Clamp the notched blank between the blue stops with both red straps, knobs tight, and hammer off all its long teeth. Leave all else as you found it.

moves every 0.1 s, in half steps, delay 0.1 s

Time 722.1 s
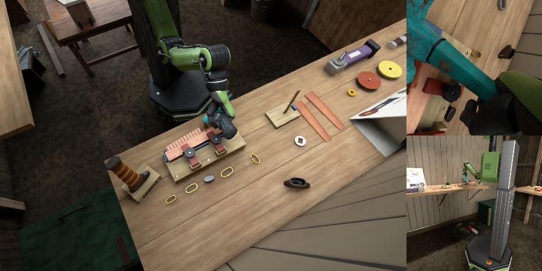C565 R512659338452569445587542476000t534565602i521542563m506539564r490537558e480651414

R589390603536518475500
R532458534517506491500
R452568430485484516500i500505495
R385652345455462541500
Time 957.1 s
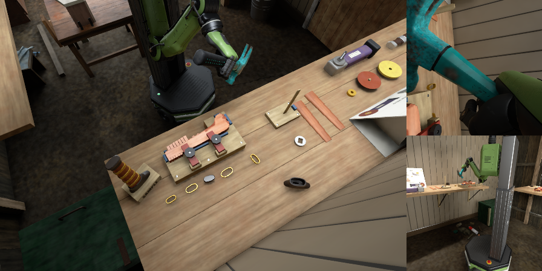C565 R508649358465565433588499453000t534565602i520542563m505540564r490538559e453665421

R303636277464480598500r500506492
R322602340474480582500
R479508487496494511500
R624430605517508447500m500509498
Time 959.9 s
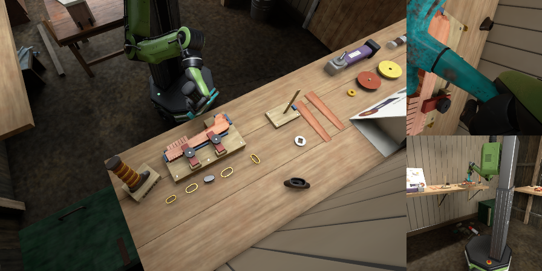C565 R486657343446547430584525452000t534565602i520541563m506540563r490537558e438660419

R505496504
hold
R520492517506500489500i501507496
R568476556509502465500
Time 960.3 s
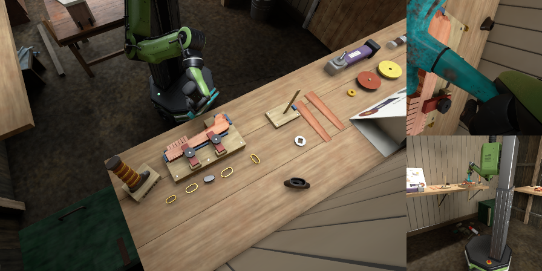C565 R487656344446548431584524452000t534565602i521542563m506540563r490537558e438660419

R605460590514504444500
R613450607517504434500m499510499r499506494
R565470559509500459500e543516516
R457536425485492520500e444498491
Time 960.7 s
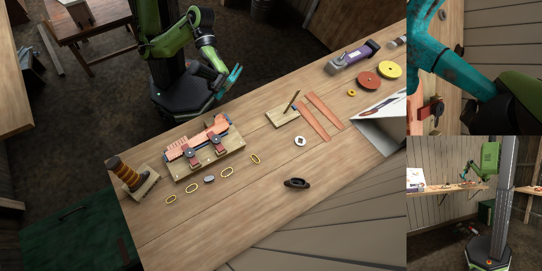C565 R506649360466568435587496451000t534565602i521542563m505540564r490538559e450663423

R365602318465482575500e369482477
R332628303461464597500i500506496e346468488
R378598377472462575500e394480502
R496504501500496506500e493504502
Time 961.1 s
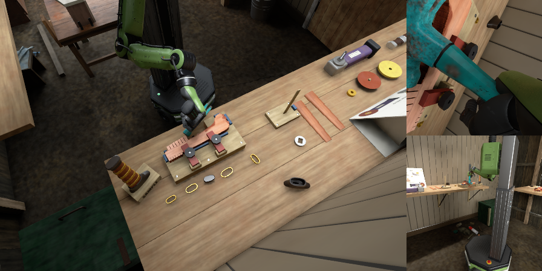C565 R479669327454528416587534464000t534565602i521542563m505540564r490538560e426659421

R568422568517526453500
R555414578520532462500r499505492
R499450550516522497500
R476480522510510507500
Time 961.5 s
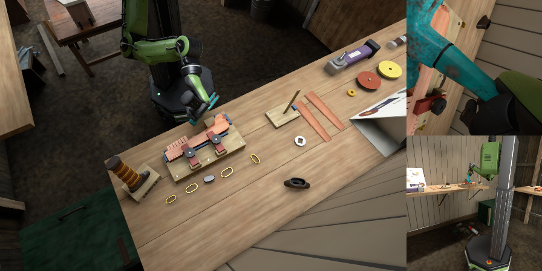C565 R486658339448543426585522453000t534565602i521542563m505540564r490538559e433659419

Rr500505491
Ri500506496
hold
R527490521506500489500
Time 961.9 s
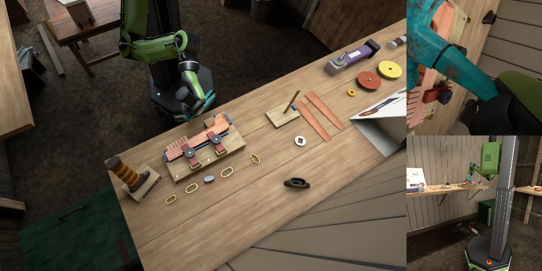C565 R483657340444543429583525451000t534565602i521542563m505540564r490538559e433658418

R583472569513500464500
R639448618520498439500
R661424648523496428500
R619440607517494447500
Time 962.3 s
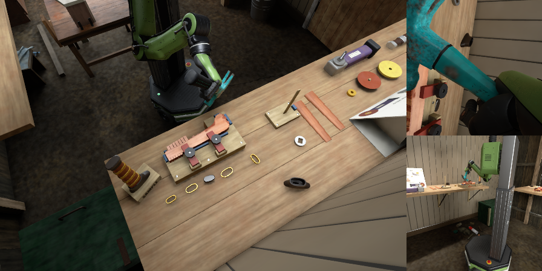C565 R505649359464565433588501453000t534565602i521542563m505540564r490538559e451663422

R504518461493490510500
R389602323469484570500i499506496
R309638277462480597500
R292624309468476593500m500509499
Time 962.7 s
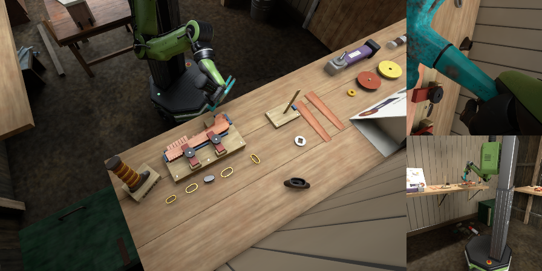C565 R489662335453540421588524459000t534565602i520542563m505540564r490537559e435660420

R428538443489488534500
R591454576512506462500m500509498
R643408623524516438500i501506496
R553438584522522476500
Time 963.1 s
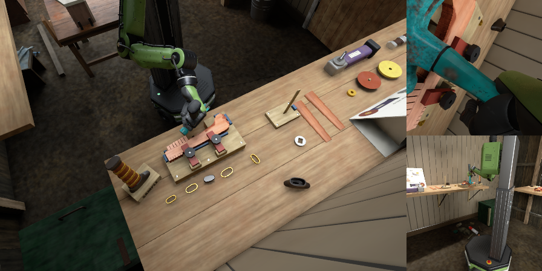C565 R492659339454543422589521459000t534565602i520542563m506540563r490537558e438661420

R471478531517518505500
R463496503
R490498499506502502500e505504497
R509496505e510512495
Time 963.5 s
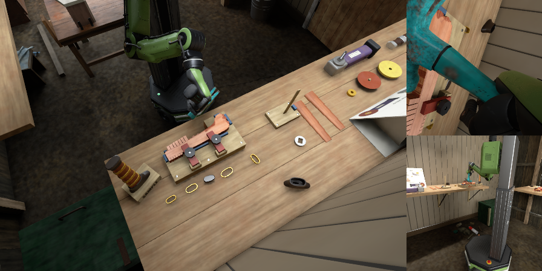C565 R486657342447546429584527454000t534565602i521542563m506540563r490537558e438658419

R514498509503500499500e512516495
Re507504498
hold
R536488532507500483500
